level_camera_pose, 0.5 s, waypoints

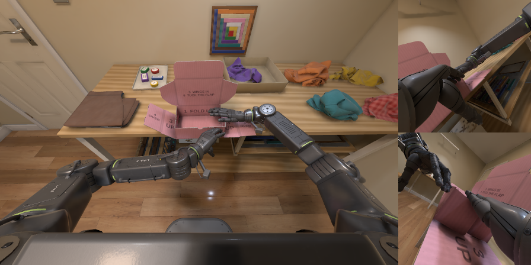R 102 476 414, -64 77 -4, -76 -62 19, 25, tips 48 87 62, 22 120 82, 3 129 86, -15 122 82, -33 104 70. L 76 457 297, 51 78 37, -40 59 -70, 81, tips 13 11 103, 18 -89 104, 3 -90 105, -10 -90 102, -23 -88 86. Base. Head 0 52. Camera 1293, 0 79 62, 100 0 0
R526619354436577496424438519025t500500500i500500500m500500500r500500500l500500500 L519614324551578537460559430081t500500500i500500500m500500500r500500500l500500500 B500500500 E500500

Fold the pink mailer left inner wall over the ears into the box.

R525621353436577495424438519027t502499501r500499501l499494506 L513608321547583531450553432060t500484502i500512501m500513500r500512500l500513506
